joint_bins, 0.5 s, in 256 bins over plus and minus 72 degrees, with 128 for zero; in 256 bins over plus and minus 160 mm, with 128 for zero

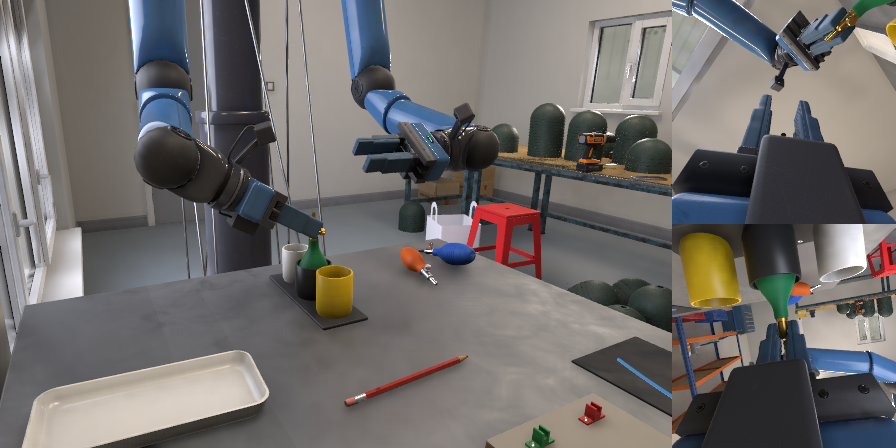R joints 15 -1 82 59 -94 78, 430 -113 116, 9 86 -50, -99 11 0, 10. L joints -2 7 71 89 -95 112, 440 -17 217, -11 -99 0, 82 -9 -56, 29. Torso joints 830. Base. Camera 1005 -459 304, -80 54 -27, 56 83 1

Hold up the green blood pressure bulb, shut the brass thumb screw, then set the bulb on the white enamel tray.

128 126 143 129 122 139 1 125 128 127 129 131 144 77 128 128 128 128
